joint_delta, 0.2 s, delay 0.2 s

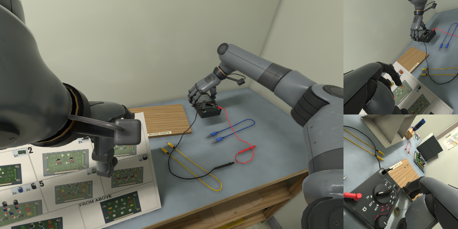R joints 69 68 -59 64 124 -78 -88, 661 -357 112, 23 -1 -97, -1 100 -1, 91, tips 21 -11 122, 28 97 125, 6 96 125, -17 95 122. L joints 103 69 -54 131 -86 87 -110, 335 11 283, 0 1 -100, -94 34 1, 29, tips 17 -15 108, 27 -77 109, 6 -44 75, -13 -40 67. Torso joints 600. Base. Head -18 39. Camera 132 -28 516, 74 -25 -63, -32 -95 0

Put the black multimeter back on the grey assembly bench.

R486444511368481464408485t499538503i499486502m500485499r502485501 L499501501501500500500501t500500500i500500500m500500500r500500500 B500500500
